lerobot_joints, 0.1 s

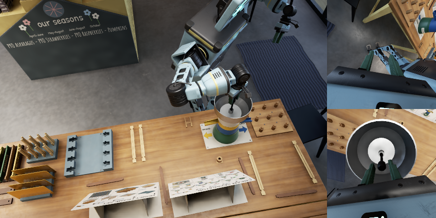R joints 148 66 -108 124 -66 98 -113, 356 -308 360, 0 -1 -100, -18 -98 0, 38. L joints 123 105 -108 121 117 -77 -4, 299 406 217, 5 -56 -83, -31 -80 52, 42. Torso joints 472. Base. Camera 634 -1099 1469, -41 39 -83, 77 63 -8
{"right_j1.pos": 147.7, "right_j2.pos": 66.2, "right_j3.pos": -107.7, "right_j4.pos": 123.9, "right_j5.pos": -66.5, "right_j6.pos": 97.6, "right_j7.pos": -112.9, "right_grip.pos": 34, "left_j1.pos": 122.8, "left_j2.pos": 104.8, "left_j3.pos": -108.0, "left_j4.pos": 120.7, "left_j5.pos": 117.2, "left_j6.pos": -77.2, "left_j7.pos": -4.4, "left_grip.pos": 38, "t1.pos": 472.4, "forward.pos": 0.0, "left.pos": 0.0, "turn_left.pos": 0.0}

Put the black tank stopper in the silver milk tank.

{"right_j1.pos": 147.9, "right_j2.pos": 66.2, "right_j3.pos": -107.5, "right_j4.pos": 123.7, "right_j5.pos": -66.3, "right_j6.pos": 97.8, "right_j7.pos": -112.9, "right_grip.pos": 34, "left_j1.pos": 122.8, "left_j2.pos": 104.8, "left_j3.pos": -108.0, "left_j4.pos": 120.7, "left_j5.pos": 117.2, "left_j6.pos": -77.2, "left_j7.pos": -4.4, "left_grip.pos": 38, "t1.pos": 472.4, "forward.pos": 0.0, "left.pos": 0.0, "turn_left.pos": 0.0}
